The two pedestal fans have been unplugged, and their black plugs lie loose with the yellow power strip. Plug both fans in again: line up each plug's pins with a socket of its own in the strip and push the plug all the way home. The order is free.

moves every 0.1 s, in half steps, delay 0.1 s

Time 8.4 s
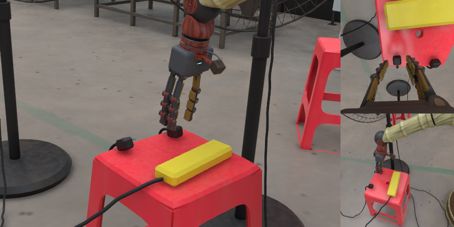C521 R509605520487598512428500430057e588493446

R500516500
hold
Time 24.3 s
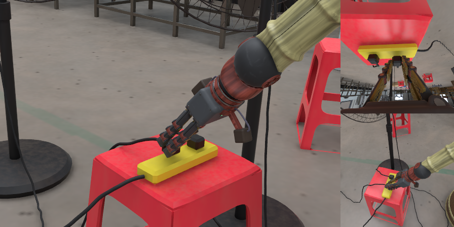C521 R506600478454576547429500430029e606478406

hold
hold
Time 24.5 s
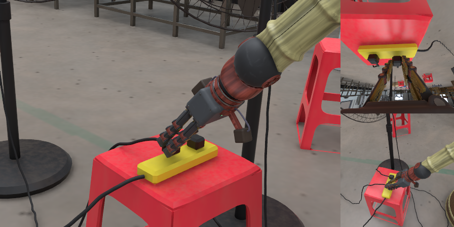C521 R506600478454576547429500430029e606478406

hold
R500504502
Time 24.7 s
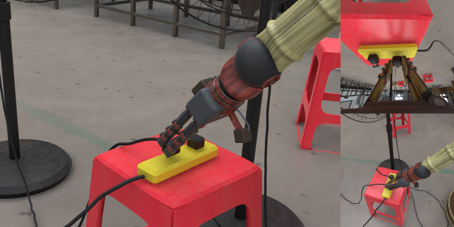C521 R506600478454576547429500430029e606478406

R498510504
R500510502
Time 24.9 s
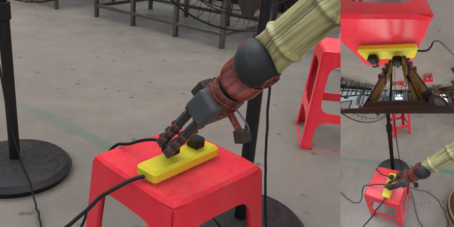C521 R506601478454576547429500430029e606478406

R502508500502500500500
R502510500
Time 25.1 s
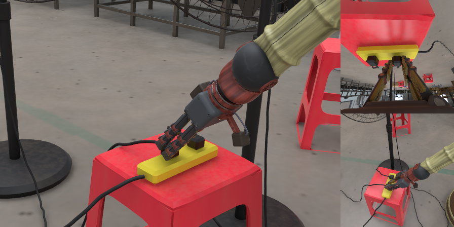C521 R506602478454576547429500430029e605480407

R500512502
R502516502
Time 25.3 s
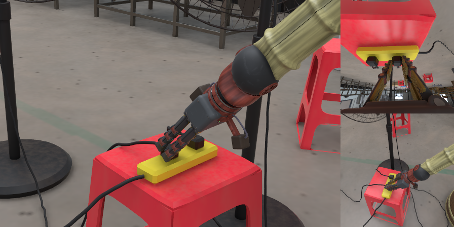C521 R505603479454575548429501430029e606482406

R502522502
R506522499
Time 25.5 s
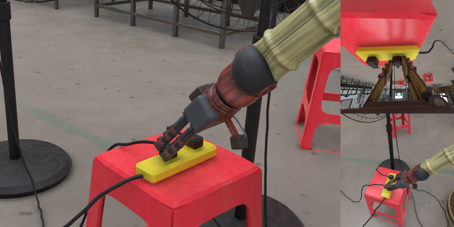C521 R505603479454575548429501430029e605483406

hold
R508512497
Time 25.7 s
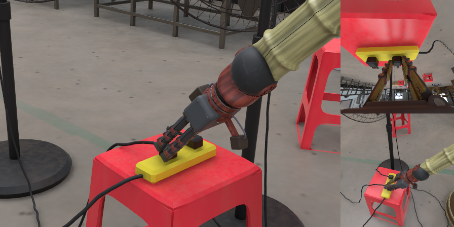C521 R505603479454575547429500430029e605483407

R508502497
R510492495
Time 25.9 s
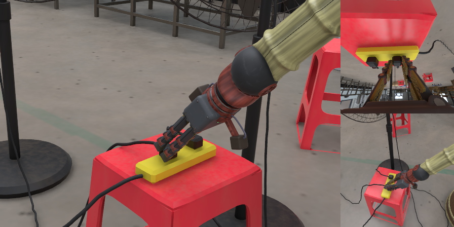C521 R505603479454575547429500430029e605483407

R510486495
R506484497
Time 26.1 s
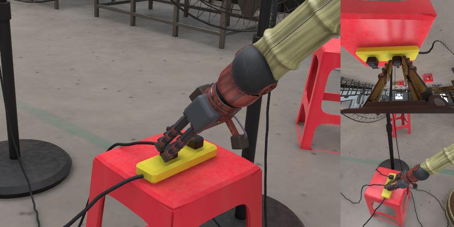C521 R505603479454575547429501430029e606482406

hold
hold
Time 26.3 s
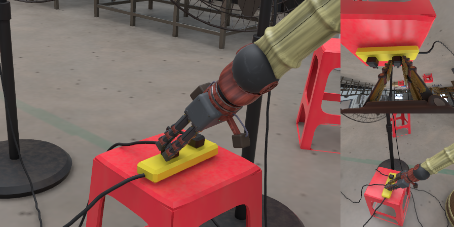C521 R505602479454575547429501430029e606481406

hold
hold
hold
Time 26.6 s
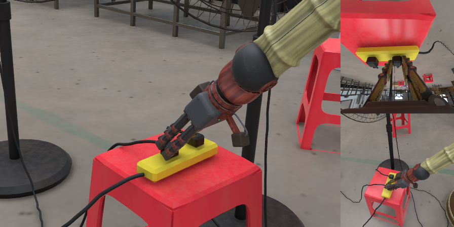C521 R505602479454575547429501430029e606480406

R504500498
R504506498498500500528
R504506498
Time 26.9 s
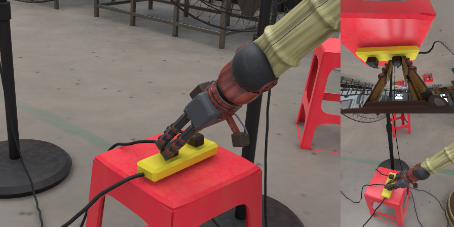C521 R505602479454575547429501430029e606481406

R504498500
hold
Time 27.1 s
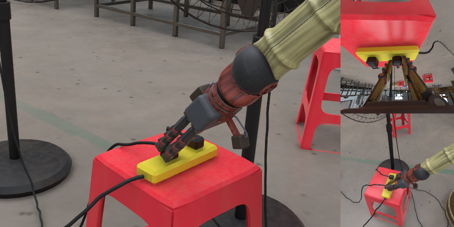C521 R505603479454575547429500430029e606482406

hold
hold
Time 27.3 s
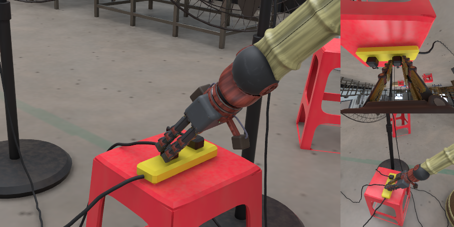C521 R505603478454575547429500430029e606482406

hold
hold
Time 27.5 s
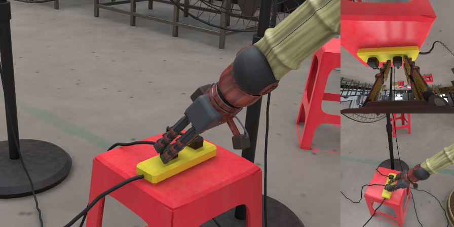C521 R506603478454576547429500430044e606481406

hold
hold
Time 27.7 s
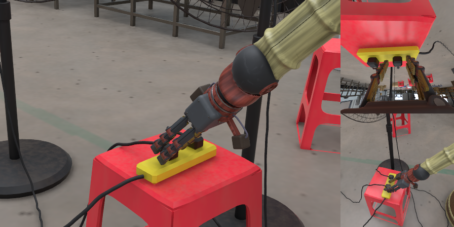C521 R506603478454576547429500430057e605481406

R504494498
R511482491
R518464482500500500536
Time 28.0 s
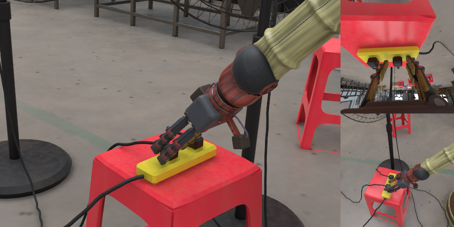C521 R506603478454576547429500430057e605481406

R527442475
R533426470
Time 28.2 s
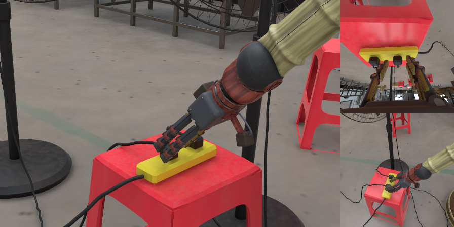C521 R507601477454576547429500430057e608478405

R535416472
R532416476
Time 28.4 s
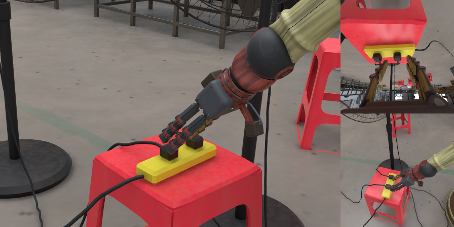C521 R511593473454576547429500430063e612471402

R524426483
R519442490500502498500
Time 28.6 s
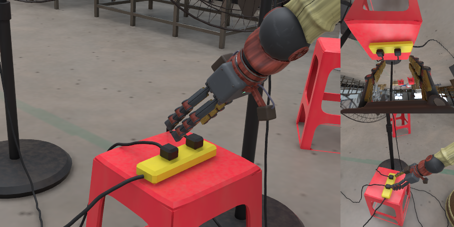C521 R514586471454575547429500430075e616463399

R510468495
R504488498
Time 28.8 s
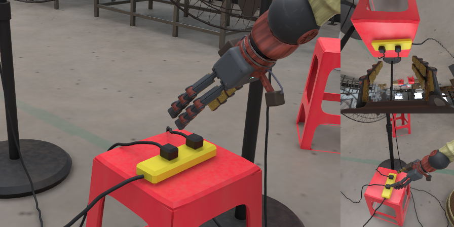C521 R516577469454575547429501430093e618458398

hold
hold
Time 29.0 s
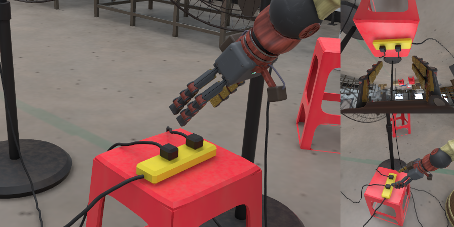C521 R517577469455576547428501430093e618456398

R504496500
hold
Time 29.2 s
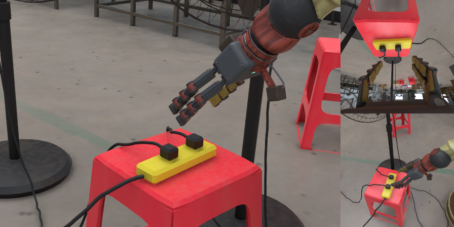C521 R516576469455576547428501430093e618456398

R502496502
R502496502
hold
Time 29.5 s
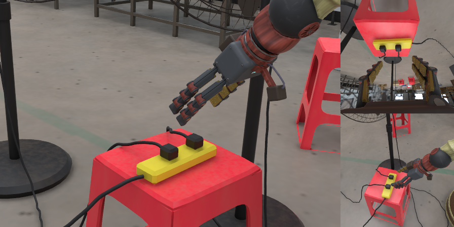C521 R516576469455576547428501430093e618456398

hold
hold
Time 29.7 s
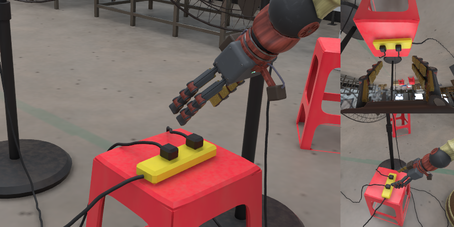C521 R517576469455576547428501430093e618456398

hold
hold
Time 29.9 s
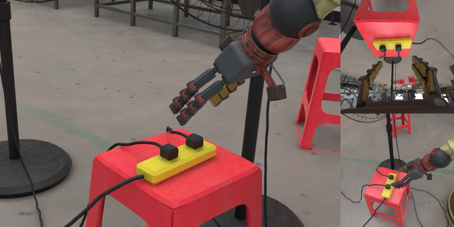C521 R517576469455576547428501430093e618456398

hold
hold
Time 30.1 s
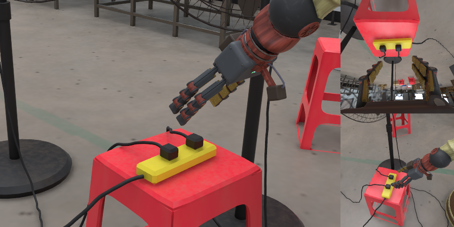C521 R517576469455576547428501430093e618456398

hold
hold
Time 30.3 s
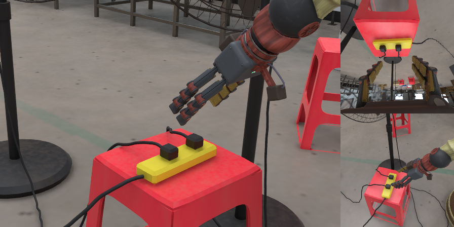C521 R517576469455576547428501430093e618456398

done
